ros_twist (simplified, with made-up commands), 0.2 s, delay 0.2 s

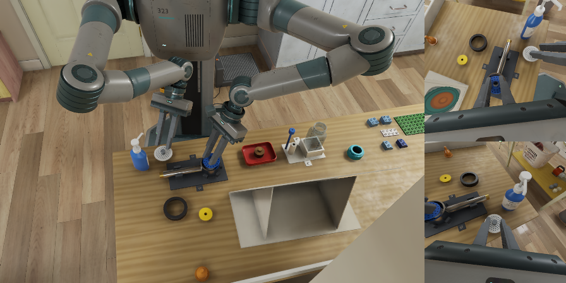R 427 -56 49, 58 -21 -79, -34 -94 0, 29. L 500 105 78, 26 -33 -91, -79 -62 0, 22. Camera 1078 101 933, -60 1 -80, -1 100 2

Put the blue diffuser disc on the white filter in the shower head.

right_twist: {linear: {x: 0.000, y: 0.000, z: 0.000}, angular: {x: 0.00, y: 0.00, z: 0.00}}
right_gripper: {position: 0.029}
left_twist: {linear: {x: 0.005, y: -0.003, z: -0.013}, angular: {x: -0.14, y: -0.13, z: 0.00}}
left_gripper: {position: 0.000}
